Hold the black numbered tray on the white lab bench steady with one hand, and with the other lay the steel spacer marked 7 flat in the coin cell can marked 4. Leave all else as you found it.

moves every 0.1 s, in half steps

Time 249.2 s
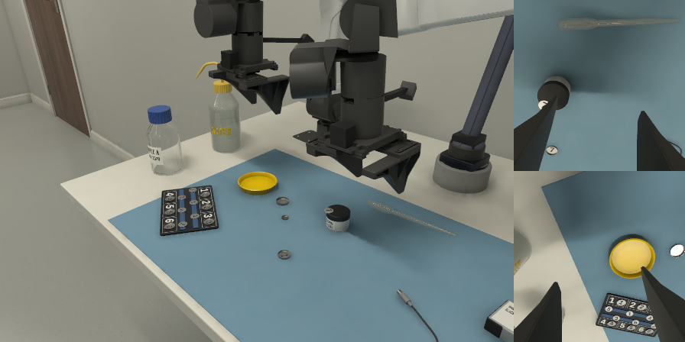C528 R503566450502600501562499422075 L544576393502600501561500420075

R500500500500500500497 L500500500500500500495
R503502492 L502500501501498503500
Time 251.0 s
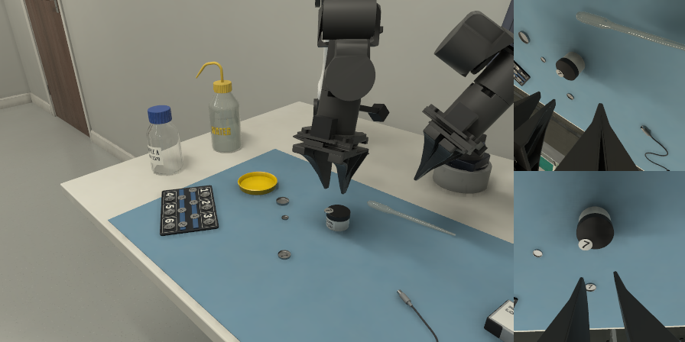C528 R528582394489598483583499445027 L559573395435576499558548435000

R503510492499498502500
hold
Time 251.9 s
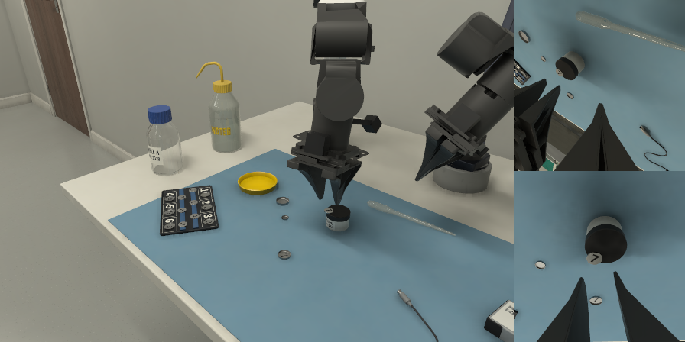C528 R526587396491598485584500445027 L559574395435576499558548435000

R494526504503500497500
R498516499
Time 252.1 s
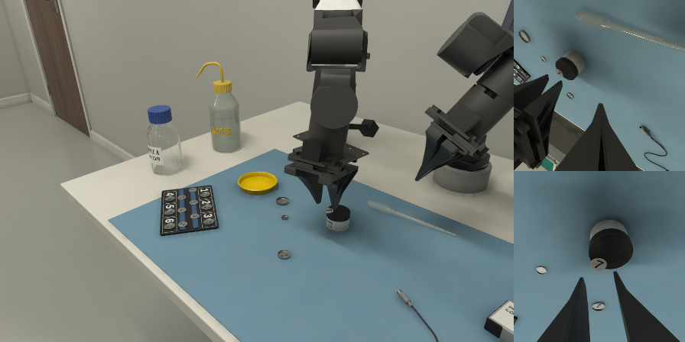C528 R525590396492599486584499445027 L559574395435576499558548435000

R500510500
hold
hold
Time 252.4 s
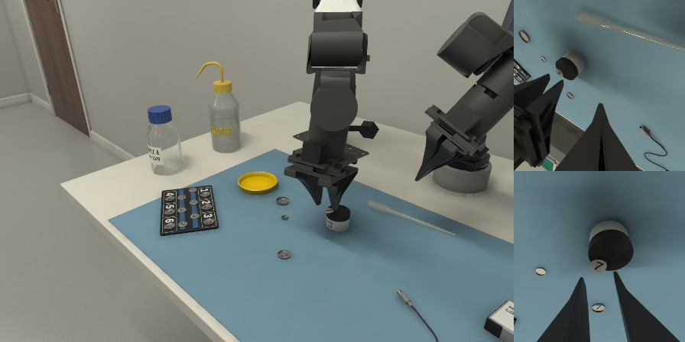C528 R525590396491599486584499445027 L559574395435576499558548435000

R502510501501502498495
R504514501501504498500
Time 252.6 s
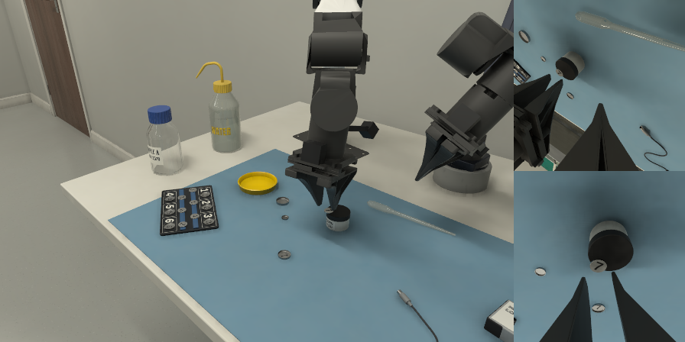C528 R526591396492599486583499445022 L559574395435576499558548435000

R501516503501506498500
R499514502
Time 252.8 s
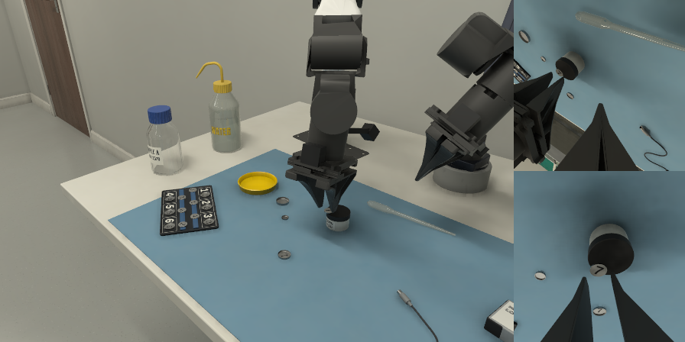C528 R525592396492599486582499443022 L559574395435576499558548435000

R504510501501502498500
hold
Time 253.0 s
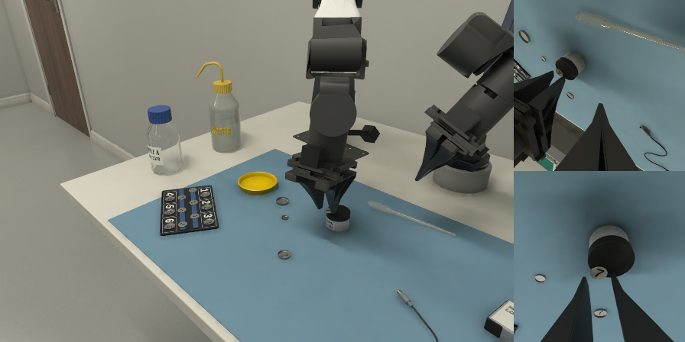C528 R526592396492599486582499443022 L559574395435576499558548435000

hold
R500506500501504498500
R503506499499506497500
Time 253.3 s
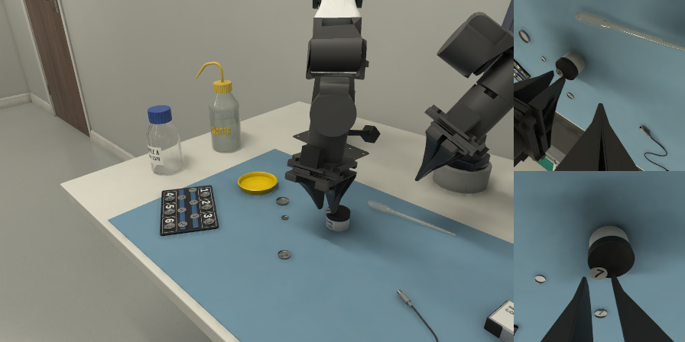C528 R526592396492599486582499442022 L559574395435576499558548435000

R504504499501506498500
R502504501
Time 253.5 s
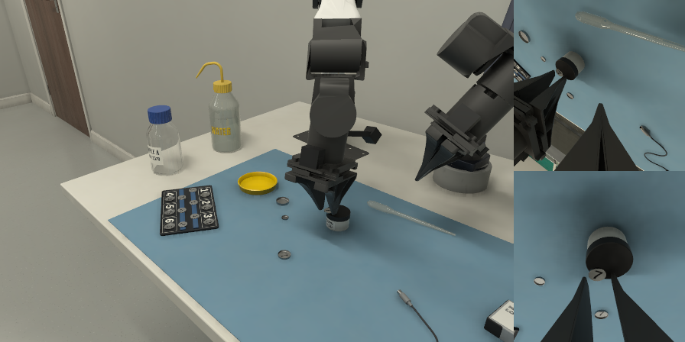C528 R526592396492599486581498441022 L559574395435576499558548435000

R499502502501502498500
hold
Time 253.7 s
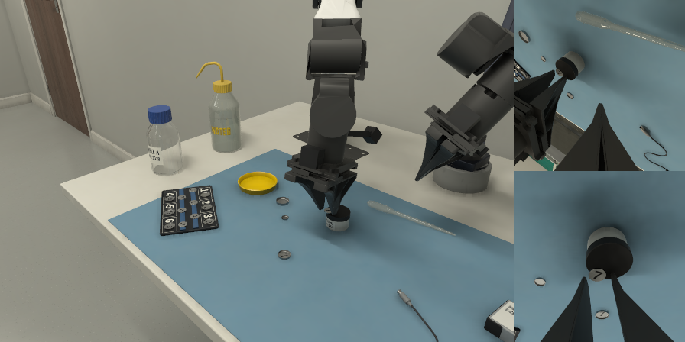C528 R526592396492599486580498440022 L559574395435576499558548435000

R502502501501500498491
hold
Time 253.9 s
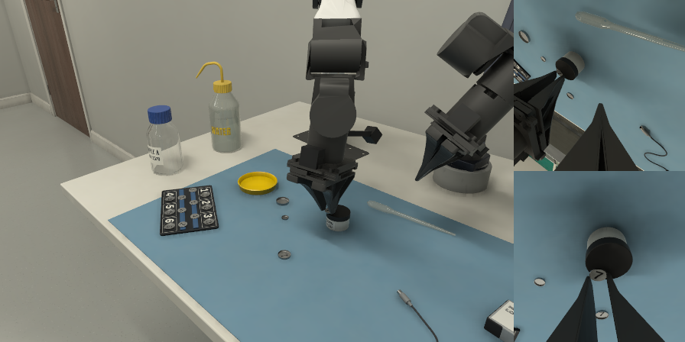C528 R526592396492599486580498440015 L559574395435576499558548435000

hold
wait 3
R491492503500502500500 L484498503
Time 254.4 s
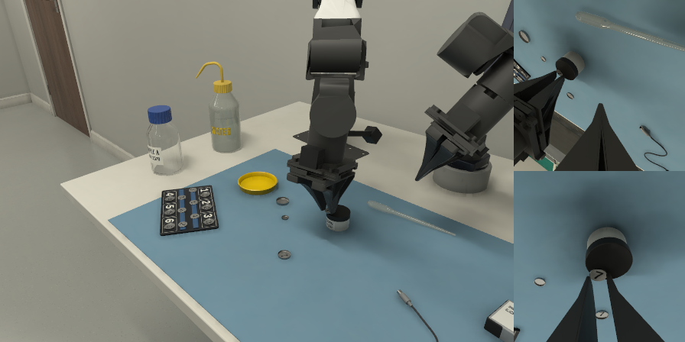C528 R526592396492599486580498440015 L559574395435576499558549435000

R476482509500504500500 L465500505
R448474518500506500500 L433500511
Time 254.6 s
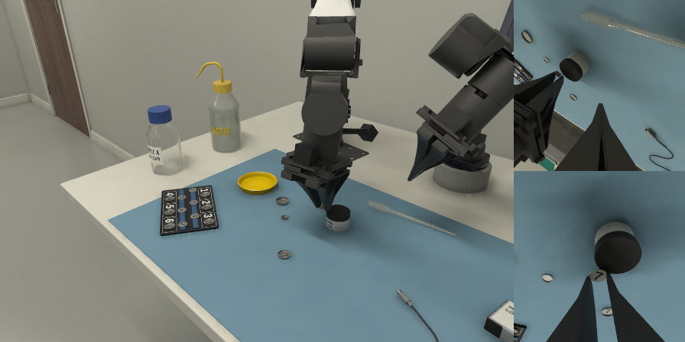C528 R523591398492599487579499439015 L555574396435576499558548435000

R420470526497508501500 L408500512
R401472531496510501500 L390502514
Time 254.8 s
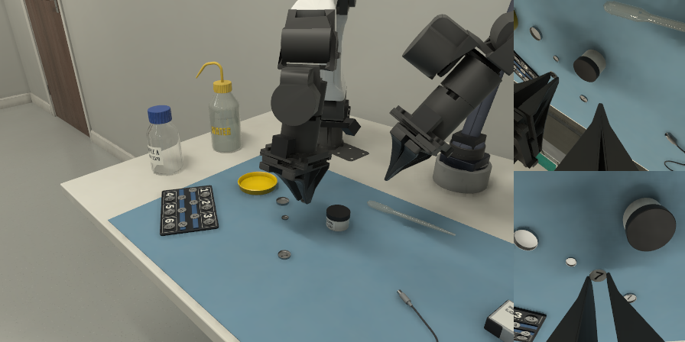C528 R514589401491599487577499436015 L545574397435576499558549435000

R399478530497510501500 L391506512
R399482530497510501500 L393508511
